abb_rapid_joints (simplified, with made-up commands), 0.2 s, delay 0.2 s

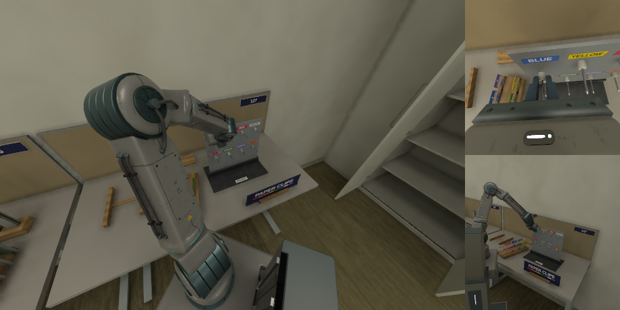R joints 23 22 -64 123 83 42 -98, 250 -481 298, 47 -45 -76, -71 -70 -2, 14. Torso joints 610. Base. Head -69 43. Camera -47 72 787, 26 -69 -68, -94 -35 0
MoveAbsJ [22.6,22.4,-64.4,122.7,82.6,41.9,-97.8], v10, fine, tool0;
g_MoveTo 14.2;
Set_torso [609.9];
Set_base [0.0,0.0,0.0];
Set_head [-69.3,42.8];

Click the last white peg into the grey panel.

MoveAbsJ [22.8,24.3,-63.6,119.7,81.6,42.3,-94.6], v60, fine, tool0;
g_MoveTo 7.4;
Set_head [-69.2,42.8];
